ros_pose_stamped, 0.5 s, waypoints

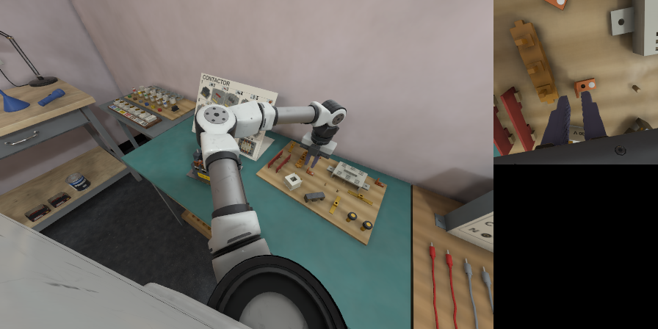R 767 -61 64, 0 1 -100, -32 -95 0, 16. Base. Head 20 47. Camera 245 27 551, 64 23 -73, 34 -94 0
pose: {position: {x: 0.7670, y: -0.0605, z: 0.0642}, orientation: {x: -0.987, y: 0.161, z: 0.002, w: 0.002}}
gripper: {position: 0.0159}
base: {forward: 0.0000, left: 0.0000, turn_left: 0.000}
head: {pan: 0.345, tilt: 0.820}

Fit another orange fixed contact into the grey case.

pose: {position: {x: 0.7675, y: -0.0618, z: 0.0340}, orientation: {x: -0.987, y: 0.161, z: 0.000, w: -0.001}}
base: {forward: 0.0000, left: 0.0001, turn_left: 0.000}
